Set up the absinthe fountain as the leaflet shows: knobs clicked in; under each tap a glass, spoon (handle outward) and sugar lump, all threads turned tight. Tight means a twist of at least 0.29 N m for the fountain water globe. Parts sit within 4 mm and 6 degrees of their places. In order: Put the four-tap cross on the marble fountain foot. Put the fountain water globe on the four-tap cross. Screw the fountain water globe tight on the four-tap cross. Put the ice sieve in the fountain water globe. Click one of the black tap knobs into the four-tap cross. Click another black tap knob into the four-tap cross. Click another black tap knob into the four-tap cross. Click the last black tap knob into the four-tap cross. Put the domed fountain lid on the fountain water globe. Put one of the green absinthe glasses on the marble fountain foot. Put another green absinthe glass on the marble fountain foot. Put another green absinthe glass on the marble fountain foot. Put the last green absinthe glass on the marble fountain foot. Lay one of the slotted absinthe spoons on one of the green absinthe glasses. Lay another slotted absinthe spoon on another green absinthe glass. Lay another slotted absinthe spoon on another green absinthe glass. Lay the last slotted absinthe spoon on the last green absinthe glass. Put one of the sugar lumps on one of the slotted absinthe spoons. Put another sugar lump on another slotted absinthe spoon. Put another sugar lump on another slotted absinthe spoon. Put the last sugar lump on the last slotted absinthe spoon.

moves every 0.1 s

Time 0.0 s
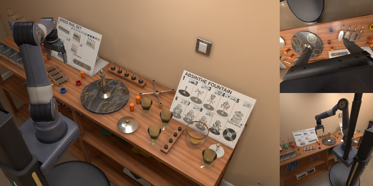C545 R381748567500600500411500546110e387655490

R501499499
B499496498
B498485494
B495471489
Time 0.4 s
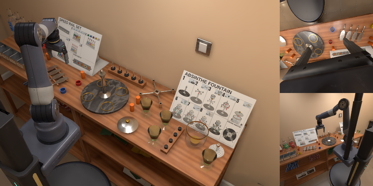C545 R386748565500600499412500547110e390655489

B493458485
R501499498 B491450481
R500500499 B490445479
B490442478
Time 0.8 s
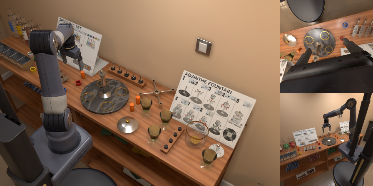C545 R410748550500600500415500552110e408655475

B490443478
B491449480
B493460484
B496472489
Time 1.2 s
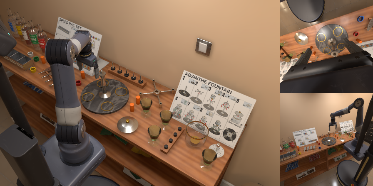C545 R433748535499600500418500557110e427655459

B498487495
hold
hold
hold
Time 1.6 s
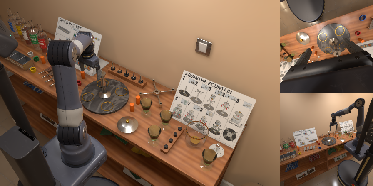C545 R434748534500600500418500557110e430655457

hold
R515508504500500500496
R530517509500500500490
R543524513
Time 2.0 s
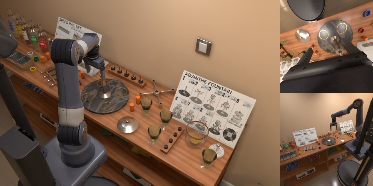C545 R443753537499600499418500557100e432656461

R550527516500500500494
R555530517
R556531518501500499494
R557532518
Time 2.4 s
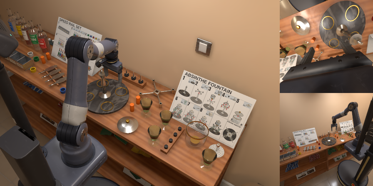C545 R466766545499600500418500557088e442663475

R558532518500500500493
R558533519
R557532519501501499494
R557531518
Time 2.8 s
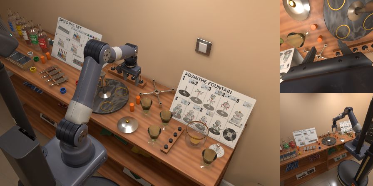C545 R491781554499600499418500558075e457676488

R557531518501500499494
R557533519
R556532518501500499495
R552529516
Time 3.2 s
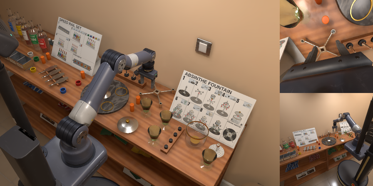C545 R516795562499600500418500558064e472696498

R544524514
R531517511
R519510507
R510504503
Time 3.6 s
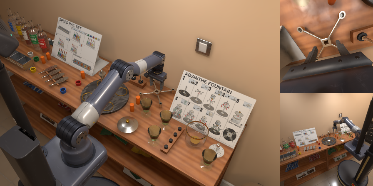C545 R528802566500600500418500558064e481714501

R503501501500500499497
R499499500500500500497
hold
R500499499
hold
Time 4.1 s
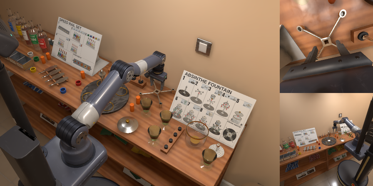C545 R528802566500600500418500558064e481716502

R500499499500500500497
hold
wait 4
R499498499
hold
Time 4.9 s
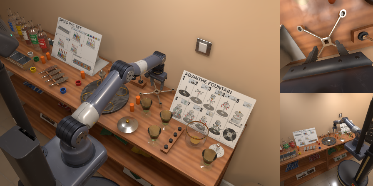C545 R528802566500600500418500558061e481716502

hold
hold
R501507499
R501515500
R501520501
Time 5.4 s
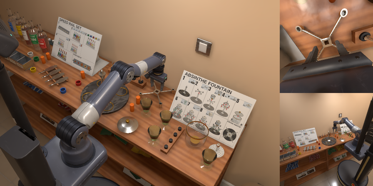C545 R529805566500600500418500558061e482718502

R501521501
R500520500
R500515499
R499510499
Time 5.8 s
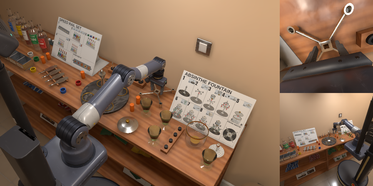C545 R529814567500600500418500558061e482724503

R500506499
hold
hold
R500499499500500499460
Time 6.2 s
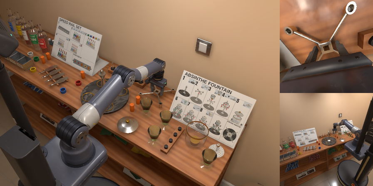C545 R529816567500600500418500558061e483725504

R499499499500500499460
R499499499500500500460
R500499499500500500460
R500500499500500500460
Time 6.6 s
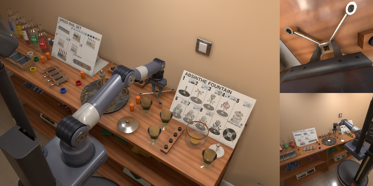C545 R529815567500600500418500558038e482725504

hold
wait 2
R500491499
R500481499
R499470499
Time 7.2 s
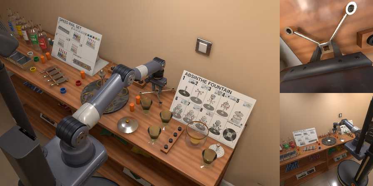C545 R529812567500600500418500558038e482723503

R496463497
R489458494
R482455491500499500500
R473450487
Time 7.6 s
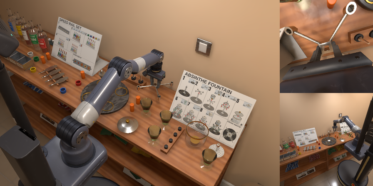C545 R524796565500600500418500557038e478707500

R467448483
R463447481
R461448481
R457452484500499501500
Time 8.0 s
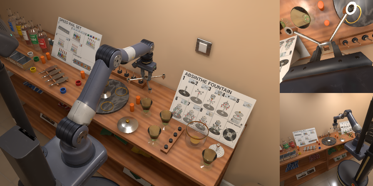C545 R509774557501600500418500557038e466684491

R452457488
R447466495500499500500
R442476501
R437484507
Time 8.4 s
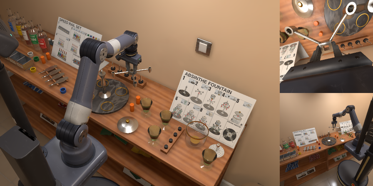C545 R486759555501600500417500556038e452670483

R436490510500499501500
R435493513
R437495515500499500500
R446498513500499500500
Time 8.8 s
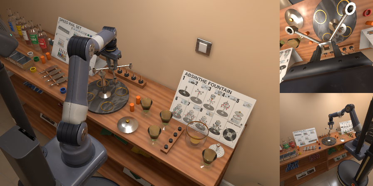C545 R458756560501600500416501555038e440668483

R457500510
R472503507
R485504504
R494504501
